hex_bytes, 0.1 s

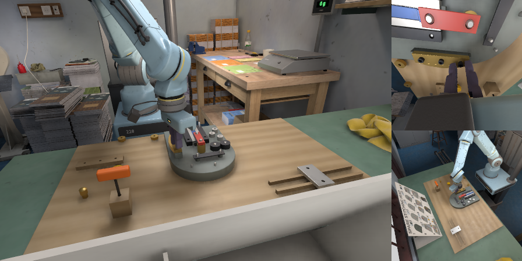R -64 270 496, 0 100 0, 53 0 -85, 15. Camera 349, -2 44 90, 100 4 0

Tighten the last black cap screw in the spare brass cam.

7EC7FE8098057F3575CBD
